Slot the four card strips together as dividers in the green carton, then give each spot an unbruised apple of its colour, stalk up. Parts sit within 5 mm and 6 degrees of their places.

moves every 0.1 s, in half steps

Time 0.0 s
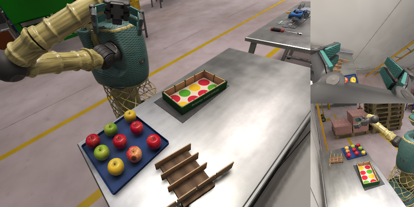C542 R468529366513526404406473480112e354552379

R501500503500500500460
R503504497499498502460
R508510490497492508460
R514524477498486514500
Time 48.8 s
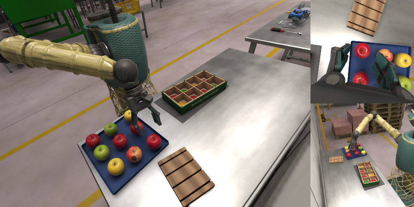C542 R475619349520593470415501448071e349539391

R507524460485486493500
R503524478
R501516490
hold
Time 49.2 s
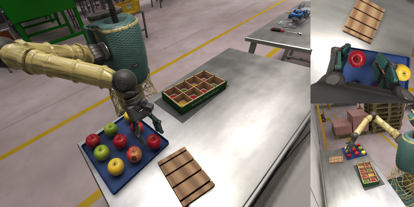C542 R476625341526590464419500441071e348542389

R500500500
R502500501
hold
hold
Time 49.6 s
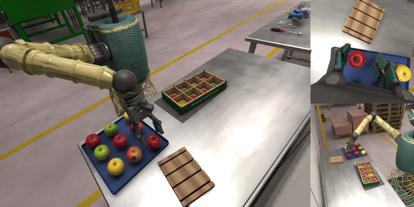C542 R476625341526590464419500442071e348542389

hold
hold
hold
R499498502
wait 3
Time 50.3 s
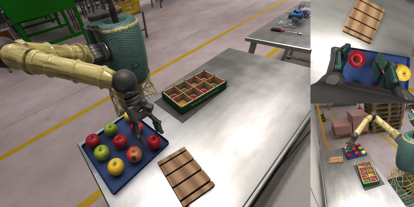C542 R476624341526590464419500442071e348542389

R509514503
R517528506
R516534503
R506530502e505514491
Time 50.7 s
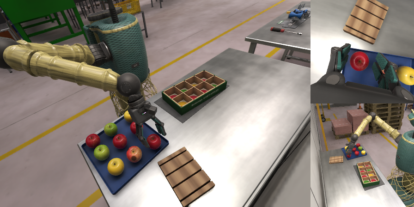C542 R479630341526590464419500442071e351543388

R497518501
R500506500
hold
R503498503498500499484
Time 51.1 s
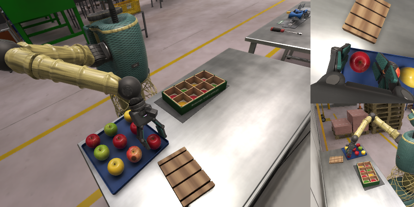C542 R479632341526590464419500442071e352545387

hold
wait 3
R500500500
hold
hold
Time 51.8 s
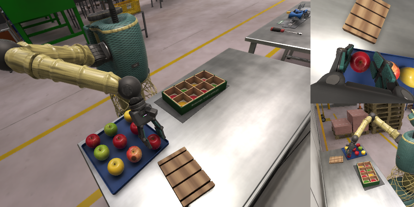C542 R479632341526589463419500442057e351545387

hold
R502482501
R501462503
R509436511500496500500
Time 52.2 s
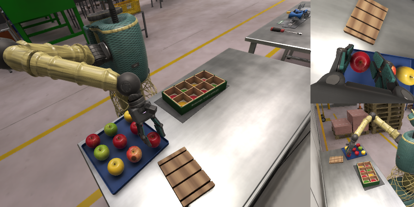C542 R479626342526589463419500441057e351543388

R519424525500492500500
R537428548500488500500
R551446567500484500500
R560466581500484500500
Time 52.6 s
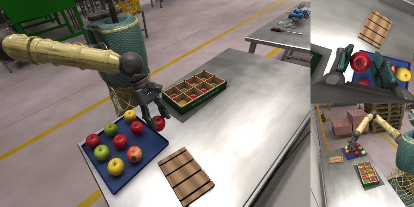C542 R487613353530589466425500433057e353537391

R562480586500484500500
R564492586500484500500
R564498586502482501500
R565500589502482501500
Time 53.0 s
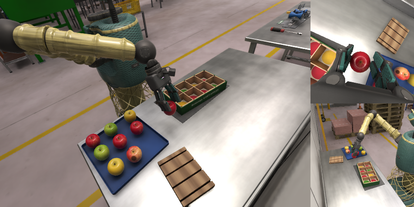C542 R501611372533589470434500425057e364531392

R567500590500482500500e559486500
R565500589500484500500
R564500586501484498500
R564498586501482498500
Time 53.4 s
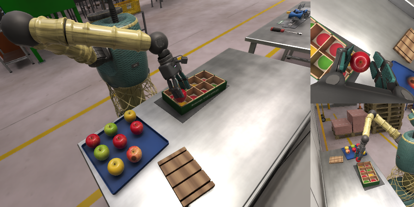C542 R516611392537589474444499417057e377528394

R564498586500482500500
R565500589502484501500
R564500586502484501500
R564498586501484498500
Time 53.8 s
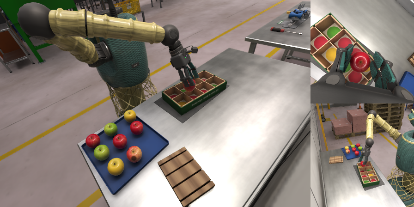C542 R530611411539590479455499411057e393525397

R562498586501484498500
R564498588500482500500
R564500588500482500500
R564504586501484498500
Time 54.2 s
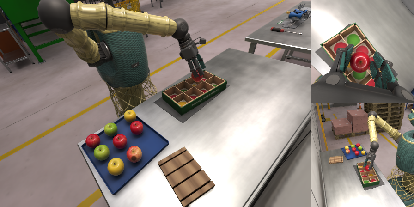C542 R544611430542590484467499406057e409523401

R562508586501484498500
R558518580500484500500
R550524567500486500500
R532528544501490498500
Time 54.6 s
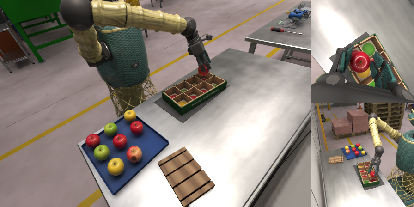C542 R556616446543590489477499403057e425524406

R514526521
R504516506
R501506503
hold
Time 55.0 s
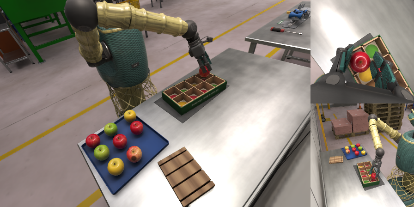C542 R557619448544589490478499402057e429525407

hold
hold
hold
R500500500
R499500497
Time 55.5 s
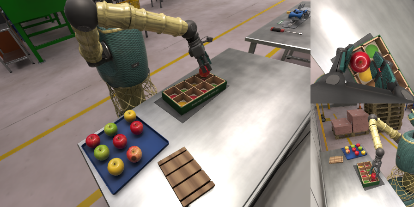C542 R557619448544589490478499402057e429525407

hold
hold
hold
R503516503
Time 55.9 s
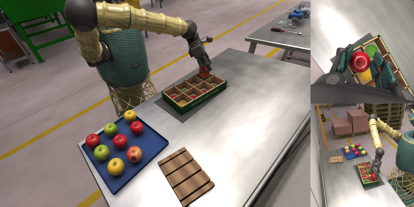C542 R557619448544589490478499402057e429526407

R504534506
R504548506
R501546503
R499538502
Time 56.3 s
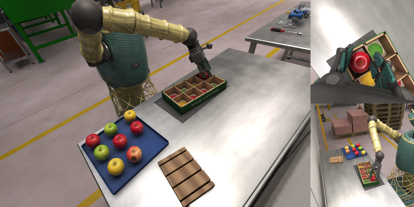C542 R557628449544589490478499402057e433528407

R499526502500500500506
hold
R500502500
hold
hold
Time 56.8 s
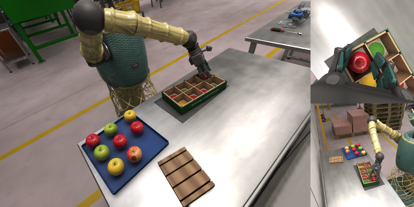C542 R557631449544589490478499402063e434529407

hold
R500484500
R498466499500502500509
R481450487500504500500
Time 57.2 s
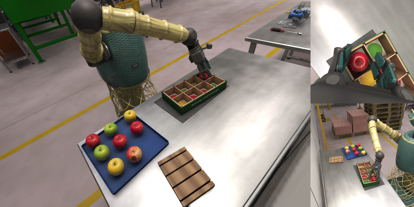C542 R557627448544589489477500403070e433528407

R460444474500506500500
R436456458500512500500
R418478448500516500500
R413490444499518502500
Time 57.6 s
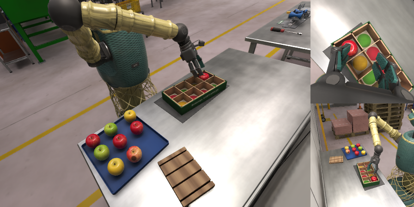C542 R544619440543589486470500405072e417522404

R411496443501520503500
R411498443502520501500
R411500443500518500500
R410500441499518502500
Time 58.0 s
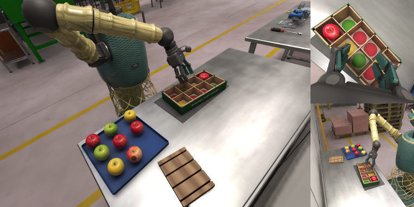C542 R523618426541589480455500411072e397520401

R410500441499520502500
R409500443499520502500
R411500443499520502500
R411500443499520502500e409514495
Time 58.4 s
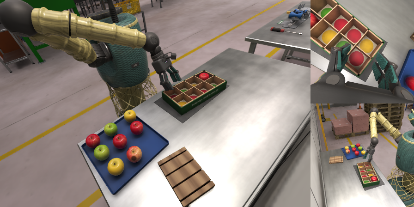C542 R503618413537589474442500418072e377520399

R412500441499520502500
R412500441499518502500
R413500444499518502500
R413500444499520502500
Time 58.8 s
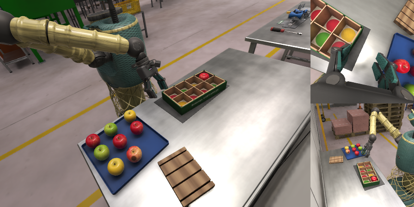C542 R484618401533589469432500427072e356525399

R411500443499520502500
R409500443499520502500
R412500441499520502500
R412500441499520502500e410542510
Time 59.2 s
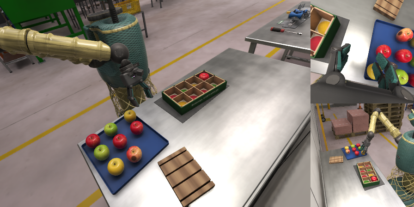C542 R464618388528589465422500438072e335531401

R411500443499518502500
R411502443499518502500
R414500442499520502500
R414502442499520502500
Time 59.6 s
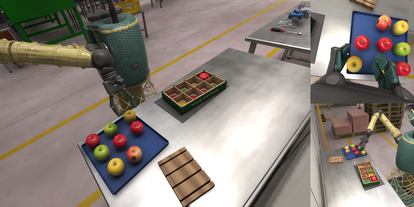C542 R447619377524590462415501448072e316542405

R413506444499520502500
R419514446499518502500
R431520454499516502500
R454522468499510502500
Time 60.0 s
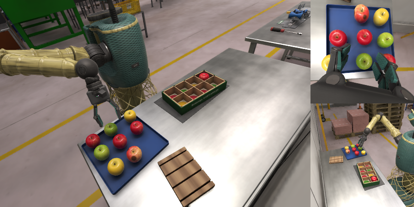C542 R430622366519590460409501459072e301554409

R476520484
R490514492497502501500
hold
R500500500
